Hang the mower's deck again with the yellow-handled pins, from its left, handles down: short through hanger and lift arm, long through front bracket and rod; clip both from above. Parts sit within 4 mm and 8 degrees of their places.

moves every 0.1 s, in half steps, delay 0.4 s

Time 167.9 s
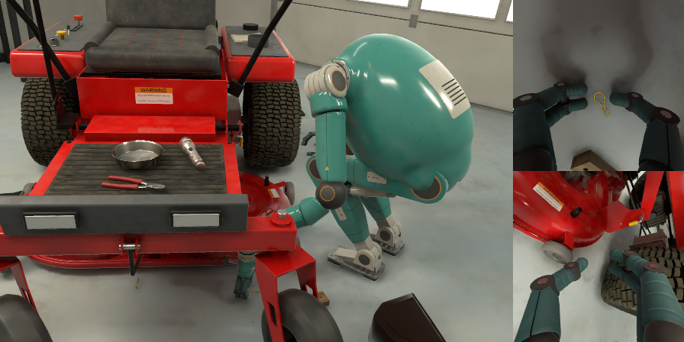C527 R568701698420557519459425551030t500476645i512523647m488522646e688658701 L507770550500600500529500596028t500523630i512478630m488478631e567668543

L500506500
L500506500
L500504500
L500504500
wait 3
Lt500495500i500505500m500505500
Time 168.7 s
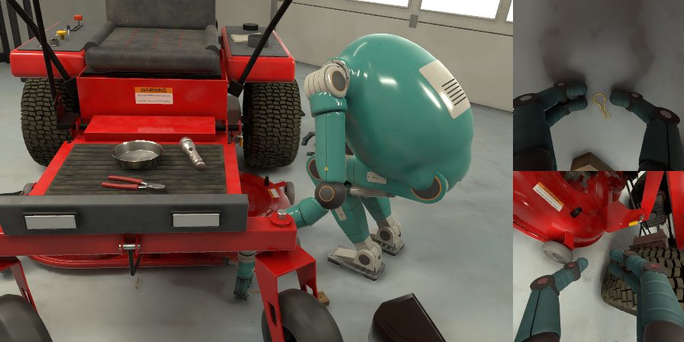C527 R568701698420557519459425551030t500476645i512523647m488522646e688658701 L507772550500600500529500596028t500523630i512478630m488478631e566668544

hold
Lt500495500m500505500
Lt500497500i500505500m500505500
Lt500498500i500505500m500505500
Lt500497500i500505500m500505500
Lt500497500i500505500m500505500
Lt500496500i500505500m500505500
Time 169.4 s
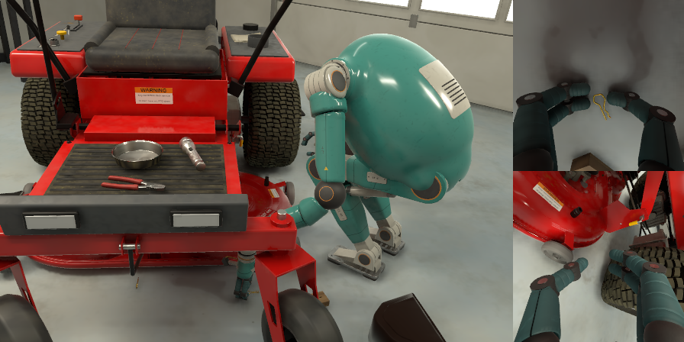C527 R568701698420557519459425551030t500476645i512523647m488522646e688658701 L507772550500600500529500596019t500519630i512482630m488483631e566668544

Lt500501499i500505500m500501499
L500502500t500501499i500505500m500500499
Li500505500
Lt500498499i500500499m500501499
Lt500496499i500500499m500503499
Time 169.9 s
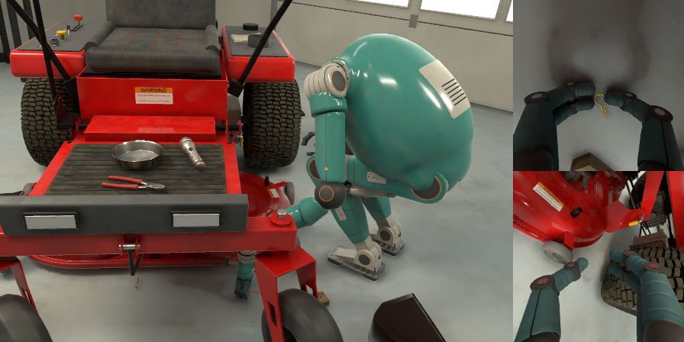C527 R568701698420557519459425551030t500476645i512523647m488522646e688658701 L507772550500600500529500596011t500516630i512489631m488488631e566668544

Lt500497500i500502500m500502500
L500502500t500498499i500501500m500501499
Lt500496498i500503499m500503498
hold
Lm500504498
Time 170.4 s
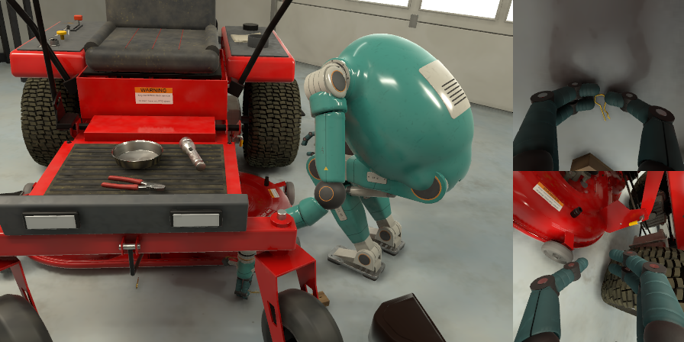C527 R568701698420557519459425551030t500476645i512523647m488522646e688658701 L507772550500600500529500596009t500516629i512493630m488488631e566668544

hold
hold
hold
L500502500
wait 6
R500502500 L500494500
L500486500
L500482498
L500482498
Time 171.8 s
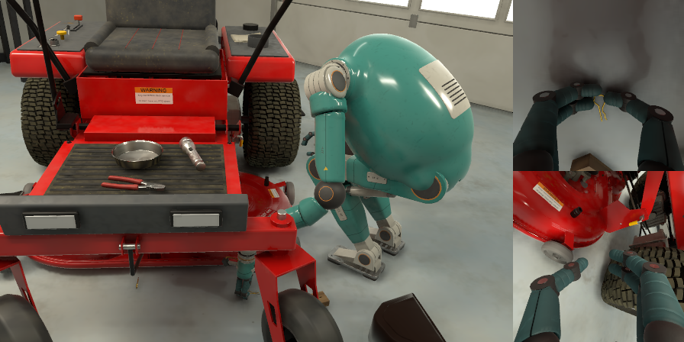C527 R568701698420557519459425551030t500476645i512523647m488522646e688658701 L507772550500600500529500596007t500515629i512496629m488487631e566668544

L500482500
L500482502
L500490500
hold
L500500500
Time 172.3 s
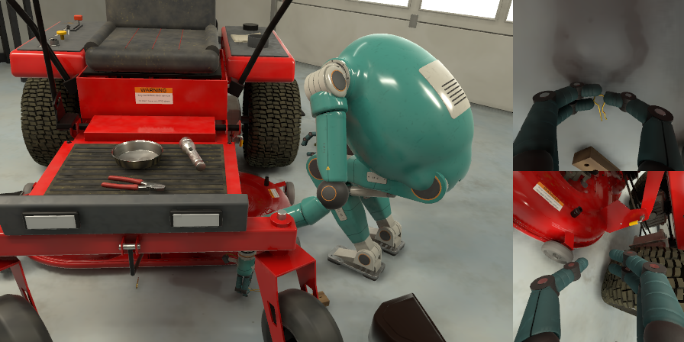C527 R568702698420557519459425551030t500476645i512523647m488522646e688658700 L507768550500600500529500596007t500515629i512496629m488487631e567667542

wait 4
R471504512487502509500t500502499i500498499m500499500 L509474511503504510500
R444508524475506518500t500509498i500493498m500494499 L518446525505510518500
R436508529469508520500t500503499i500497499m500499500 L522436529507512520500
R438508526469506520500t500509497i500492498m500493498 L520438529510512521500
R438508526469506520500t500497501i500501501m500501501 L520438529508512522500
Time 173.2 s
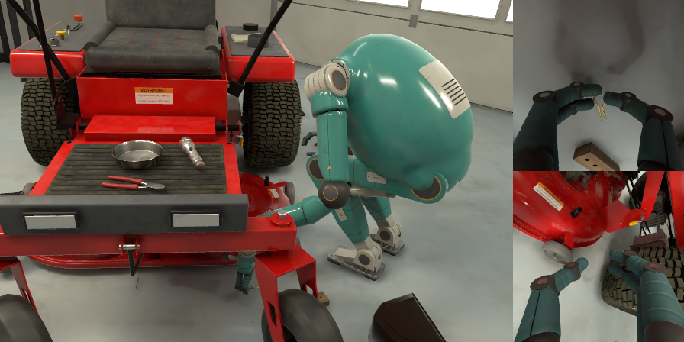C527 R568702698420557519459425551030t500476645i512523647m488522646e688658700 L507766550500600500529500596007t500515629i512496629m488487631e568666541

R438508524469506520500 L520438531508512522500
R437508522469506520500 L520438531508512522500
R437510522471506520500 L520440529508512522500
R437510522471506520500 L520440529510512521500
R435510523469506520500 L520438529510512521500
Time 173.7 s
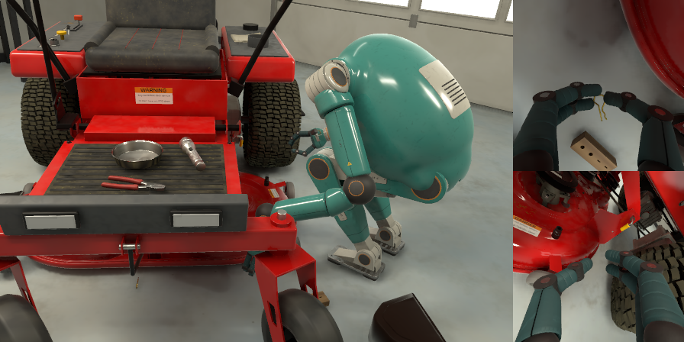C527 R551704705412546510475436572017t500483643i512517645m488518645e676665705 L512750558482598507539500592006t500515629i512496629m488487631e587658538

R437510522469506520500 L518438529510512521500
R437510522471506520500 L520438529510512521500
R439510522471506520500 L520438527510512521500
R439510520469506520500 L520438527510514521500
R437510520469506520500 L522438527510514521500
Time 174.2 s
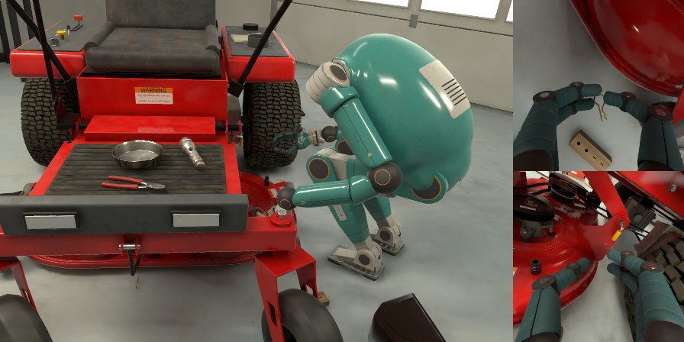C527 R534706711405530505491456589024t500479645i512520646m488520647e662672706 L517732566464591517549503587006t500515629i512496629m488487631e603647537

R439510520471506518500 L522438525507512520500
R451508517477506514500 L522438523507512520500
R465506514483504511500 L522440523510512521500
R475504510487502509500e468502494 L521446521507512520500
R482504507492502505500 L517454517505510516500
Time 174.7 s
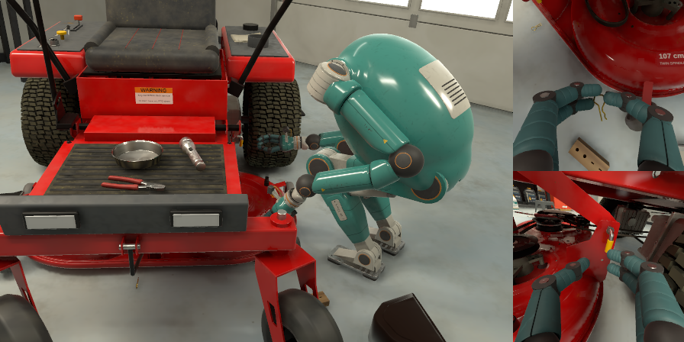C527 R516708718401511505503483598024t500479645i512520646m488520647e644677706 L522715574449580530558507581006t500515629i512496629m488487631e614632534

R492502503496502502500 L509472509505506510500
L502492504
hold
hold
hold
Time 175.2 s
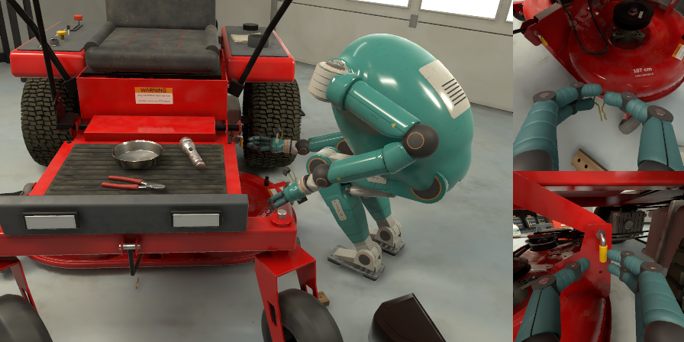C527 R507709721400502507507499600024t500479645i512520646m488520647e632678706 L527699580439568540564513576006t500515629i512496629m488487631e618616530

hold
hold
R486502507t500501500i500499500m500498500
R475502512t500504499i500496499m500496499
R471500510t500501500i500499500m500499500
R474500506m500501500
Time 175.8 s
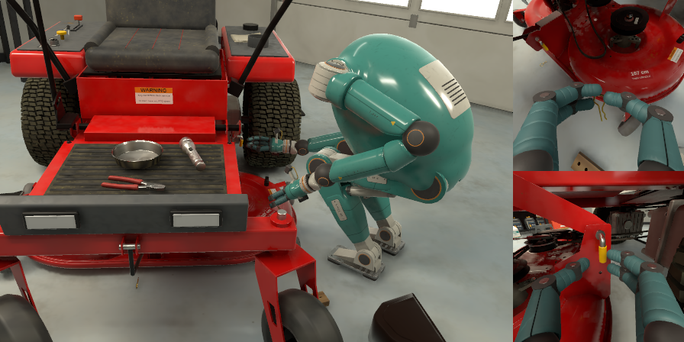C527 R507709721400501508508500600024t500479645i512520646m488520647e632678705 L528698580439567542565513575006t500515629i512496629m488487631e617614529

R478502504t500499501
R484500501i500501500
R492500501
hold
hold
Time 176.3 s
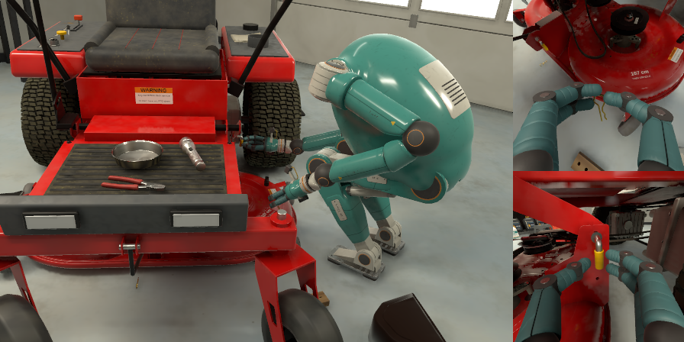C527 R500710724400501508508500600021t500480645i512518646m488519646e626677707 L528698580439567542565513575006t500515629i512496629m488487631e617614529

Rt500504500i500497500m500496500
Rt500505500i500496500m500495500
Rt500505500
Rt500505500i500496500m500495500
Rt500505500i500496500m500495500
Rt500505500i500496500m500495500
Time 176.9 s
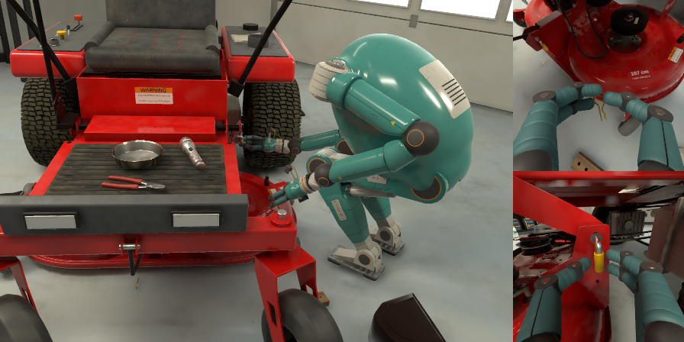C527 R499710724400501508508500600020t500481646i512518646m488518647e623677707 L528698580439567542565513575006t500515629i512496629m488487631e617614529

Rt500502499i500499500m500499499
Rt500505497i500497498m500497498
Rt500508496i500495497m500494497
Rt500509496i500494497
Ri500494498
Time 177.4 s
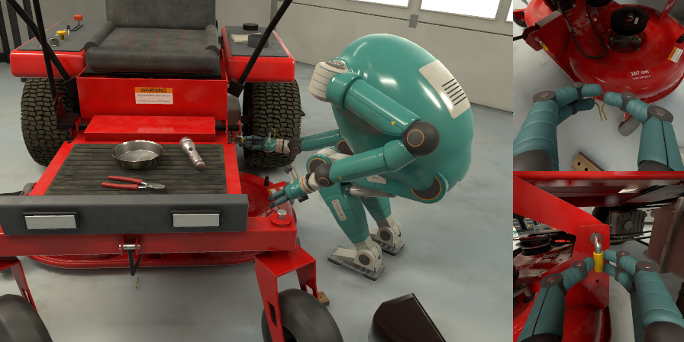C527 R499710724400501508508500600011t500486646i512514647m488513647e623677707 L528698580439567542565513575006t500515629i512496629m488487631e617614529

hold
hold
R500498500502498496500
R502496500501498490500
R504494500501500488500
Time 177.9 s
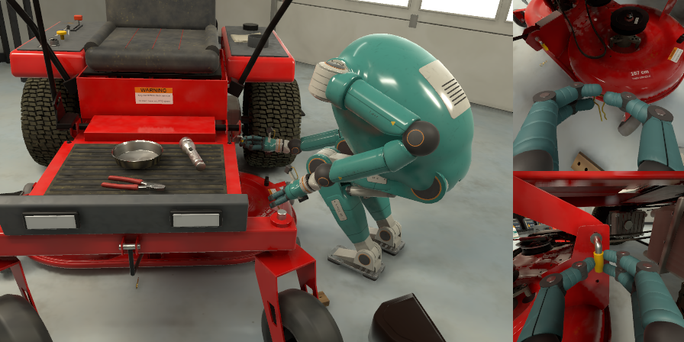C527 R499710724400501508508500600009t500487645i512514646m488513646e623677707 L528698580439567542565513575006t500515629i512496629m488487631e617614529

R504494500501500488500
R502494500501500492500
R498498500
R496500500
R494500498
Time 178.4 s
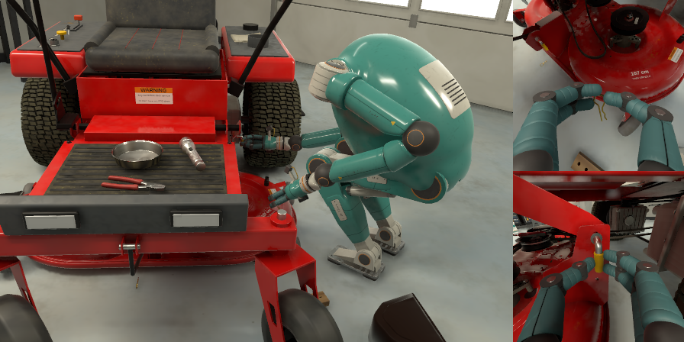C527 R499709724401508507507498600009t500487645i512514646m488513646e625677708 L528698580439567542565513575006t500515629i512496629m488487631e617614529

R494500498
R492500499
R492500499
R494498498
R494498500
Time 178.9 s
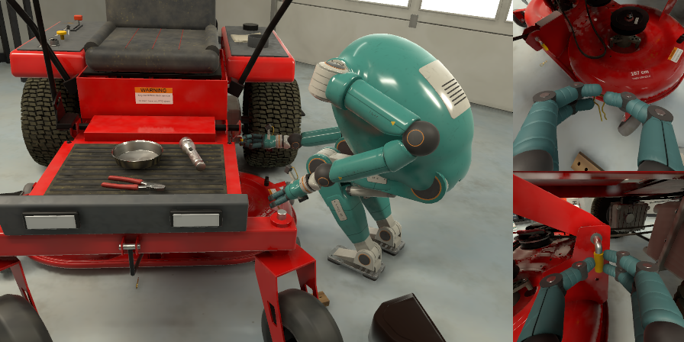C527 R499709724401511507507498600009t500487645i512514646m488513646e626676709 L528698580439567542565513575006t500515629i512496629m488487631e617614529

R494500500
R494500498
hold
R500500500
hold
